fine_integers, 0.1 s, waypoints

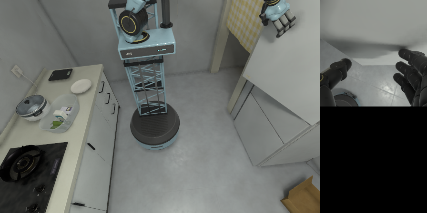R 189 798 541, -19 55 -81, 94 33 0, 94, tips 0 -59 176, 30 59 178, 0 58 178, -30 58 178. Camera 1025 102 976, -62 -1 -78, 9 99 -8
18877,79829,54086,-15016,-21176,-4865,9380,0,-5893,17598,3034,5908,17778,0,5816,17813,-3034,5769,17814

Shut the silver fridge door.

16123,84903,54175,-14471,-21453,-4655,9390,0,-5838,17597,3034,5813,17881,0,5819,17806,-3034,5675,17782
